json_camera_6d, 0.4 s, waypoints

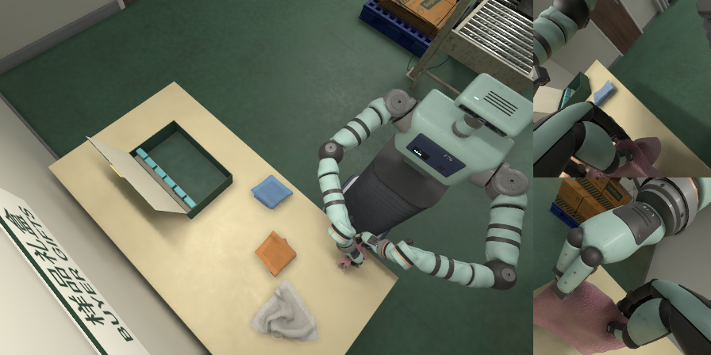R 308 299 1127, -7 40 91, 73 65 -23, 5, tips 15 32 103, 20 50 105, 4 50 105. L 364 248 1155, -8 41 91, 72 65 -23, 5, tips 7 -31 103, 14 -48 104, 4 -50 105. Base. Camera 1257, 7 -41 -91
{"right": {"position": [0.308, 0.299, 1.127], "rotation": [0.685, -0.644, 0.341, 0.725, 0.650, -0.229], "gripper": 0.005, "thumb": [0.015, 0.032, 0.103], "index": [0.020, 0.050, 0.105], "middle": [0.004, 0.050, 0.105]}, "left": {"position": [0.364, 0.248, 1.155], "rotation": [0.687, -0.640, 0.343, 0.723, 0.651, -0.231], "gripper": 0.005, "thumb": [0.007, -0.031, 0.103], "index": [0.014, -0.048, 0.104], "middle": [0.004, -0.050, 0.105]}, "base": [0.000, 0.000, 0.000]}

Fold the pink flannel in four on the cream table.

{"right": {"position": [0.308, 0.299, 1.127], "rotation": [0.684, -0.645, 0.341, 0.726, 0.649, -0.229], "gripper": 0.000, "thumb": [0.016, 0.055, 0.093], "index": [0.017, 0.033, 0.098], "middle": [0.004, 0.041, 0.101]}, "left": {"position": [0.364, 0.248, 1.155], "rotation": [0.687, -0.641, 0.343, 0.723, 0.651, -0.231], "gripper": 0.000, "thumb": [0.015, -0.055, 0.092], "index": [0.016, -0.032, 0.098], "middle": [0.004, -0.042, 0.101]}, "base": [0.000, 0.000, 0.000]}
